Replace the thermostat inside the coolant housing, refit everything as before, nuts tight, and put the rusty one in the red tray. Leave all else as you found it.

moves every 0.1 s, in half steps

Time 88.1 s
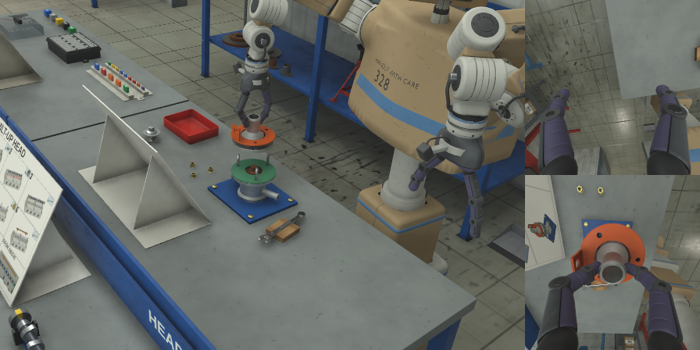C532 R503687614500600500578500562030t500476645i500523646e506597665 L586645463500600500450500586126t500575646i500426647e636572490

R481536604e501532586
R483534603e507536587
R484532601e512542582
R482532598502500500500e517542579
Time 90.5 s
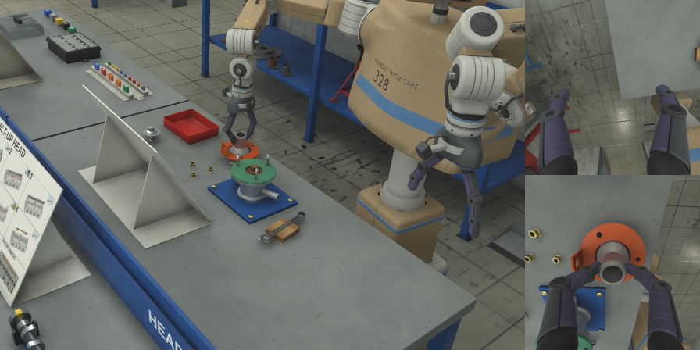C532 R495723654500600500578500562030t500476645i500523646e510624697 L586645463500600500450500586126t500575646i500426647e635572490

Rt500507498i500489497
R502496498t500499500i500501500
Rt500497500i500503500
Rt500495500i500504500
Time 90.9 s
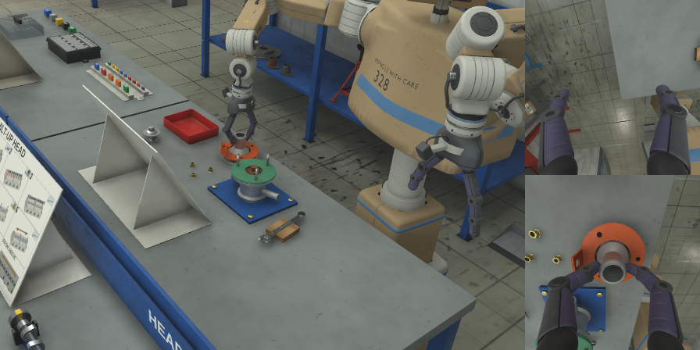C532 R495723654500600500578500562035t500474646i500526646e510624696 L586645463500600500450500586126t500575646i500426647e635572490

Rt500492500i500507500
Rt500494500
R502484502i500504500
R504470503
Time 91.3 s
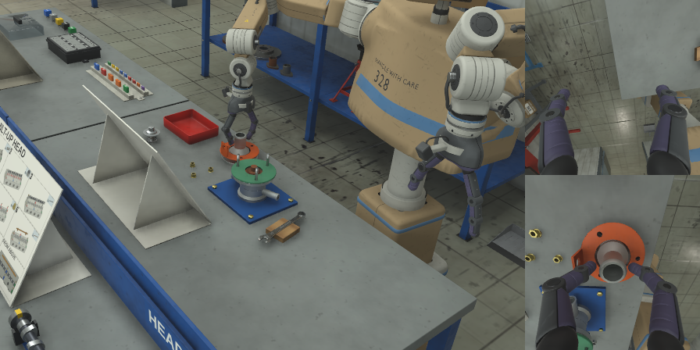C532 R495722654500600500578500562048t500467645i500532646e510624697 L586645463500600500450500586126t500575646i500426647e635572490

R504464501
R502468500
R502478500
hold
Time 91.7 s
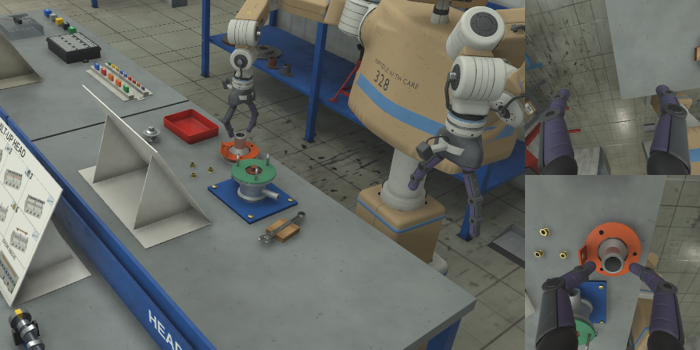C532 R495716654500600500578500562049t500467645i500533646e511622698 L586645463500600500450500586126t500575646i500426647e635572490

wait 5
R502498500
hold
hold
R502476502t500495500i500505500
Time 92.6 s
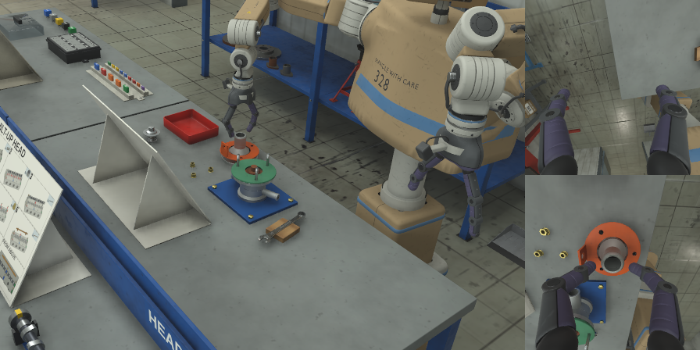C532 R495716654500600500578500562049t500467645i500533646e511622698 L586645463500600500450500586126t500575646i500426647e635572490

R502454500t500483500i500517500
R504440493500498500500t500472500i500528500
R508442483500496500500t500465500i500535500
R510454471500492498500t500476501
